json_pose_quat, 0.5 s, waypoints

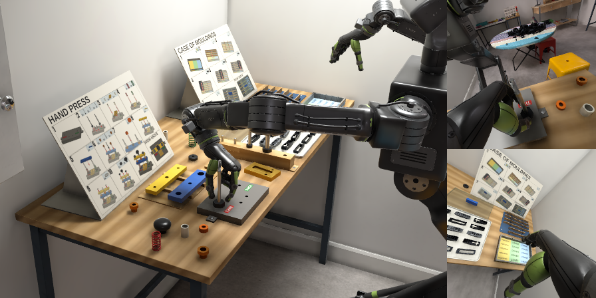R 341 -419 232, 1 0 -100, 94 -35 0, 96, tips 15 -12 123, 21 106 124, 4 106 125, -13 107 122, -28 104 102. L 461 318 50, -4 38 -92, 99 11 0, 17, tips 16 -24 124, 15 -68 125, 7 -45 63, -10 -42 56, -22 -41 51. Base. Camera -113 1522 828, 39 -81 -43, -90 -44 2
{"right": {"position": [0.341, -0.419, 0.232], "rotation": [0.000, 0.822, 0.569, 0.003], "gripper": 0.096, "thumb": [0.015, -0.012, 0.123], "index": [0.021, 0.106, 0.124], "middle": [0.004, 0.106, 0.125], "ring": [-0.013, 0.107, 0.122], "little": [-0.028, 0.104, 0.102]}, "left": {"position": [0.461, 0.318, 0.050], "rotation": [0.145, -0.653, -0.731, -0.132], "gripper": 0.017, "thumb": [0.016, -0.024, 0.124], "index": [0.015, -0.068, 0.125], "middle": [0.007, -0.045, 0.063], "ring": [-0.010, -0.042, 0.056], "little": [-0.022, -0.041, 0.051]}, "base": [0.000, 0.000, 0.000]}

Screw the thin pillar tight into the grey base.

{"right": {"position": [0.342, -0.418, 0.232]}, "left": {"position": [0.465, 0.321, 0.050], "rotation": [0.190, -0.177, -0.965, -0.032], "gripper": 0.024, "thumb": [0.016, -0.020, 0.124], "index": [0.015, -0.073, 0.125], "middle": [0.006, -0.044, 0.073], "ring": [-0.010, -0.040, 0.062], "little": [-0.022, -0.039, 0.056]}}
